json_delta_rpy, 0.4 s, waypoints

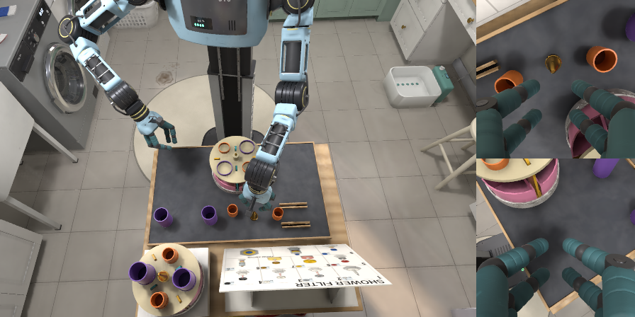R 404 -139 166, 19 49 -85, 93 -36 0, 14, tips 19 -15 131, 19 15 131, -19 15 131, -19 -15 131. L 555 193 123, -1 -1 -100, -21 -98 1, 32, tips 18 24 131, 19 -24 131, -19 -23 131, -19 24 131. Base. Camera 886 197 1034, -47 -8 -88, -15 99 -1

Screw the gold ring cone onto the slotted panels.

{"right": {"position": {"x": -0.6, "y": 0.1, "z": 0.2}, "grip": 0.13, "thumb": {"thumb_x": 0.0, "thumb_y": -0.2, "thumb_z": 0.0}, "index": {"index_x": 0.0, "index_y": -0.3, "index_z": 0.0}, "middle": {"middle_x": 0.0, "middle_y": 0.6, "middle_z": 0.0}, "ring": {"ring_x": 0.0, "ring_y": -0.8, "ring_z": 0.0}}, "left": {"position": {"x": 2.6, "y": 1.1, "z": -78.4}, "rotation": {"roll": 0.2, "pitch": -0.4, "yaw": 4.4}, "index": {"index_x": 0.0, "index_y": -0.6, "index_z": 0.1}, "middle": {"middle_x": 0.0, "middle_y": 0.2, "middle_z": -0.8}, "ring": {"ring_x": 0.0, "ring_y": 0.2, "ring_z": 0.3}}, "base": {"forward": 0.0, "left": -0.1, "turn_left": 0.0}}
